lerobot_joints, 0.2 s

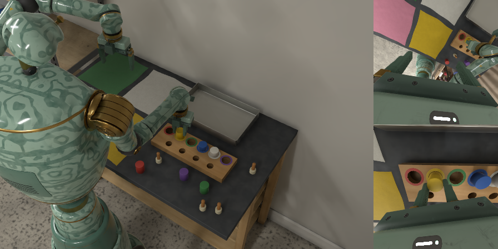R joints 20 -10 21 83 124 120 120, 431 -281 67, 0 0 -100, 1 -100 0, 35. L joints 109 4 -103 88 -100 95 -129, 410 -39 389, 0 0 -100, 0 -100 0, 110. Torso joints 492. Base. Camera -640 -722 1413, 62 24 -75, 36 -93 0
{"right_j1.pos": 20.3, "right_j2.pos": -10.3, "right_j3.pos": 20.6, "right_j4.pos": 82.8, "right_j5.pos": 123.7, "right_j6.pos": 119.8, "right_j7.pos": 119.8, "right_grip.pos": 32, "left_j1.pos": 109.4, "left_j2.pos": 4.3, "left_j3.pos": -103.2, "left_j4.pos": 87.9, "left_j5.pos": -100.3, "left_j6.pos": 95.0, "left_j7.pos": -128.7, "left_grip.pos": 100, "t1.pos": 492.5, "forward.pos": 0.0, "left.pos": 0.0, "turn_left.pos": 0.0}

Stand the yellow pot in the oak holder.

{"right_j1.pos": 20.4, "right_j2.pos": -10.5, "right_j3.pos": 21.2, "right_j4.pos": 81.8, "right_j5.pos": 124.4, "right_j6.pos": 117.9, "right_j7.pos": 120.7, "right_grip.pos": 16, "left_j1.pos": 109.4, "left_j2.pos": 4.3, "left_j3.pos": -103.2, "left_j4.pos": 87.9, "left_j5.pos": -100.3, "left_j6.pos": 95.0, "left_j7.pos": -128.7, "left_grip.pos": 100, "t1.pos": 492.5, "forward.pos": -0.2, "left.pos": 0.0, "turn_left.pos": 0.0}
